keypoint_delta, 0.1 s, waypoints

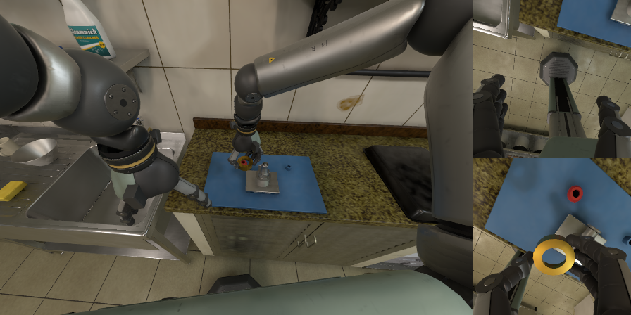R 30 446 383, 0 100 1, 82 0 57, 51, tips 0 -33 144, 23 28 146, 0 36 147, -23 29 146. L -138 307 145, 0 100 0, 99 0 10, 126, tips 0 76 145, 23 -74 147, 0 -74 147, -23 -74 147. Base. Camera 609, 0 74 67, 100 0 0

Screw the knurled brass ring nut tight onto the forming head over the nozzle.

R537478501516499503482499498t500514497i500496499m500485497r500494499 L500500500500500500500500500 B500500500
